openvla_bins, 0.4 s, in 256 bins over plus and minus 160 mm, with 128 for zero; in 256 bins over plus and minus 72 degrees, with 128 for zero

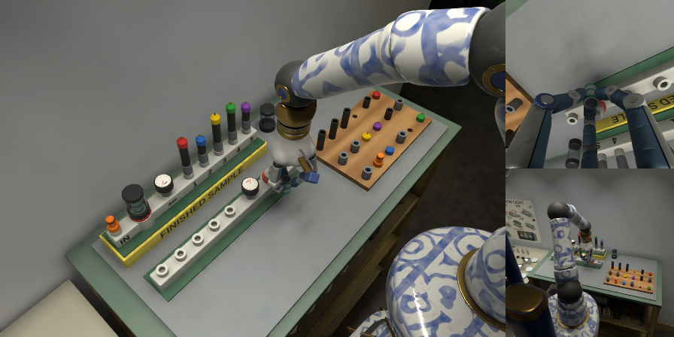R 72 25 861, 0 64 77, -98 -14 11, 14, tips 0 -14 146, 14 8 146, -13 8 146. Base. Camera 770, -1 -64 -77

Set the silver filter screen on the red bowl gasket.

117 106 127 128 111 108 0 128 128 128 128 128 128 128 128 128 128 128 128
